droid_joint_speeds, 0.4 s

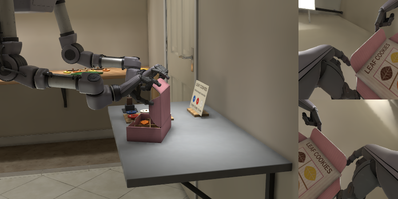R joints -5 4 89 125 -28 -138, 537 -124 981, 87 19 -45, 35 41 84, 42, tips 15 7 124, 24 85 126, 5 43 74, -11 40 66, -27 38 60. L joints 4 5 80 114 -41 -125, 565 101 981, 80 -40 -46, -24 49 -84, 43, tips 15 -7 125, 24 -86 126, 5 -43 74, -11 -40 66, -27 -38 59. Torso joints 623. Base. Camera 688 -1437 1247, -13 97 -21, 99 12 -3

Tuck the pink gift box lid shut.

[0.10, -0.03, 0.07, -0.88, -0.36, 0.87, 0.56, 0.000, 0.000, 0.000, 0.000, 0.000, 0.000, 0.000, 0.000, 0.000, 0.000, 0.000, 0.000, 0.000, 0.000, 0.000, 0.15, -0.01, -0.06, -0.44, -0.43, 0.42, 0.56, 0.000, 0.000, 0.000, 0.000, 0.000, 0.000, 0.000, 0.000, 0.000, 0.000, 0.000, 0.000, 0.000, 0.000, 0.000, 0.000, 0.000, 0.000, 0.000]
